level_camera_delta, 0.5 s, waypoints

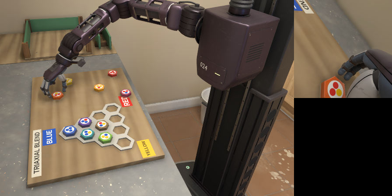R -326 586 857, 0 100 1, -80 0 -60, 47, tips 12 9 105, 20 68 105, 5 69 106, -8 34 55, -18 33 50. Base. Camera 632, 3 57 82, 100 -5 0

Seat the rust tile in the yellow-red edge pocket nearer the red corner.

R500510499500499500485t500507500i500490500m500491500l500500500 B500500500
